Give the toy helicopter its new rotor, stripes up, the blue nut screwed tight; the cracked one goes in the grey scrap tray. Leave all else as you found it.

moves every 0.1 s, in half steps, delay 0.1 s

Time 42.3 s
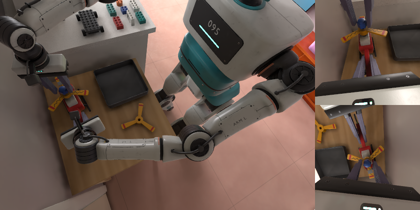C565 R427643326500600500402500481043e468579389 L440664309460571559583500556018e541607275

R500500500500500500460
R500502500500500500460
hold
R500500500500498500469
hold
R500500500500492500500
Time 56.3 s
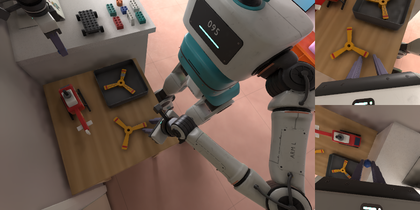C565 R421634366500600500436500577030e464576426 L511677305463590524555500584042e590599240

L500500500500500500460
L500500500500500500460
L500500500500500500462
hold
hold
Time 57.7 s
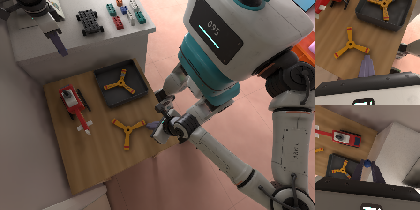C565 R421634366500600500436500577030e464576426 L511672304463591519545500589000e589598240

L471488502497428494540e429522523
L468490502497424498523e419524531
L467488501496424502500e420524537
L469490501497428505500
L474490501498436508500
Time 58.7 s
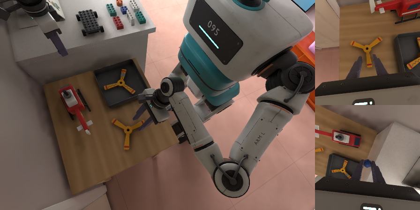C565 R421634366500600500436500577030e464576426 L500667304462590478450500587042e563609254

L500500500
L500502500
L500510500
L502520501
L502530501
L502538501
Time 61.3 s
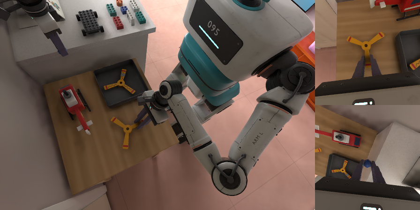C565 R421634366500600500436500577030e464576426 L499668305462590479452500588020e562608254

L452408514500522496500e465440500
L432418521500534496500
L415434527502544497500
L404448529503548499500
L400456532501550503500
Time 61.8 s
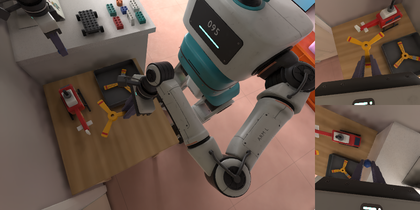C565 R421634366500600500436500577030e464576426 L481646310461592492481501598020e552594257

L397458532501552505500
L400462532501550505500
L410476526500538507500
L428494520500526507500
L448506514
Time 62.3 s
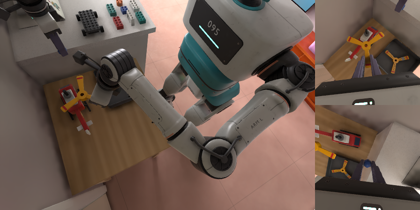C565 R421634366500600500436500577030e464576426 L456637319459591510524500597020e541589268

L465510508
L483510502499500502500
hold
hold
hold
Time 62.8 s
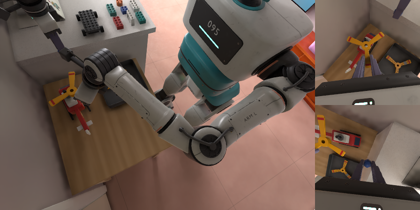C565 R421634366500600500436500577030e464576426 L449639320458590512527500596020e539590271

L492500502
L481500505
L467500509498498499500
L460500513498496499500
L465500512
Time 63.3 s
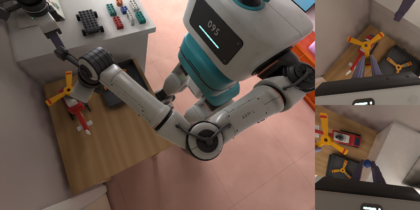C565 R421634366500600500436500577030e464576426 L444639322459591511526500597020e535588277

L475500506
L487502502
L496508502
L500512500
L501514498
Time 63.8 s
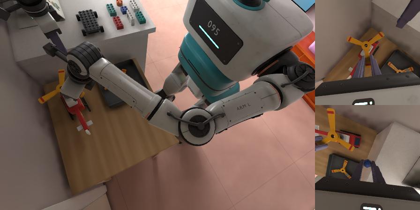C565 R421634366500600500436500577030e464576426 L439640323459590510525501597020e533588281

L501514498
L500510500
L500504500
hold
L500500500
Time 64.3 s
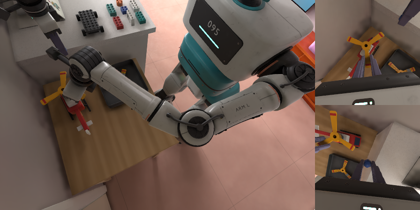C565 R421634366500600500436500577030e464576426 L439643323459590510525501597020e533590281

hold
L500502500
L500510500
L500520500
L500524500
L500524500501500498522
L500516500
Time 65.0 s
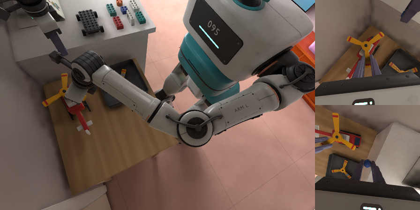C565 R421634366500600500436500577030e464576426 L439648323459591511525500597020e533592281

hold
hold
hold
hold
L503488499
L506474497
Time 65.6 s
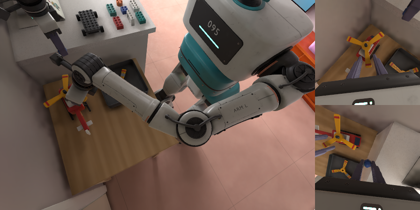C565 R421634366500600500436500577030e464576426 L440647323459591511525500597042e533592281

L508460491502508501500
L510454483505518503500
L509468468511536509500
L508488454517552515500
L508502447518558520500
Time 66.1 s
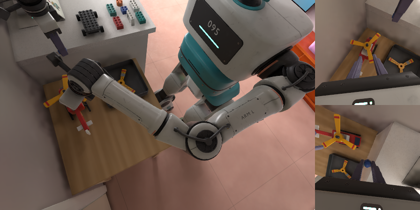C565 R421634366500600500436500577030e464576427 L442639316458586528550495587042e539592270

L505506447518556525500
L505520452515550525500
L505534459514542524500
L504536474509526517500
L502528489504512509500
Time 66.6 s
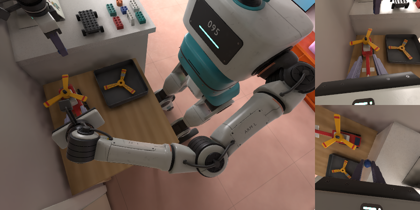C565 R421634366500600500436500577030e464576427 L443645304460572557581499559042e546602266

L501514498
hold
hold
R504502489500498500500 L498512499
R509504473 L498526499500502500500
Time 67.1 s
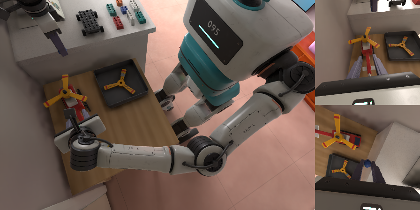C565 R421634365500600500436500576030e464576426 L443647304460571558582500557042e546604267

R517506447500496500500 L496548502
R526506427500494500500 L494560506
R533508413499492502500 L490556513
R532510405497490501500e501500427 L484544519
R527512411500492500500e508500423 L484530519
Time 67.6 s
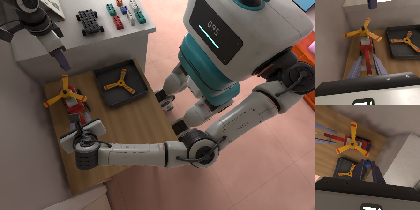C565 R428636344500600500431500572030e463577410 L441661306460571559583500556042e543608273

R519514425500494500500e511500430 L488522516
R506512446 L495512509
R498508468
R496506486 L500498500
hold
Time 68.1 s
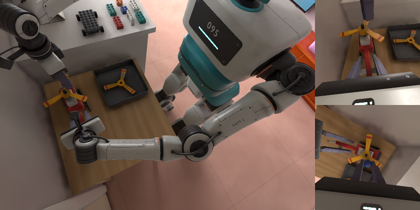C565 R430639332501600500429500570030e466577397 L440664309460571558583500556042e541609276

hold
L500500500500500500460
L500500500500500500460
L500500500500500500460
hold
L500500500500500500473
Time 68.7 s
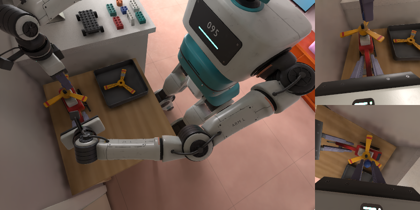C565 R430639332500600500429500570030e466577397 L440664309460571558583500556018e541609276

hold
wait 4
R495502488
R492504479
R491504476499500502500
R490504478
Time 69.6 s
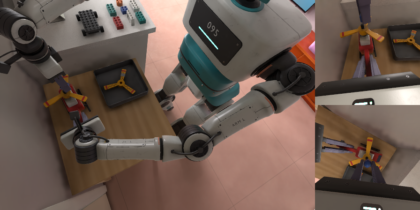C565 R429640328500600500429500570030e467578392 L440664309460571558583500556018e541609276

R495504485
R499506495
R500510500
R500512500
R500510500
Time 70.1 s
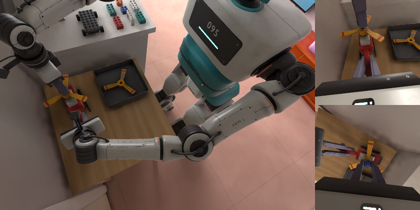C565 R428642326499600500429500570030e468579390 L440664309460571558583500556018e541609276

R500508500
hold
hold
R500496500
R502488501
R506482513
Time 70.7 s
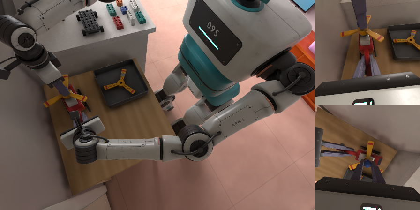C565 R428642326499600500429500570030e468579390 L440664309460571559583500556018e541609276

R512480523
R512484528
R508494521502500497500
R506500510
hold
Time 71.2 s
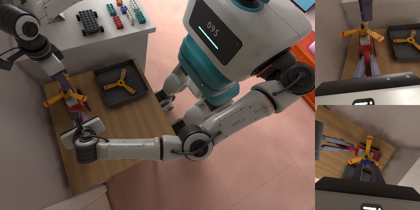C565 R430639331500600500429500570029e466578397 L440664309460571558583500556018e541609276

L500500500
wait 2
R496502491
R492504482
R490504478499500502500
R489504480
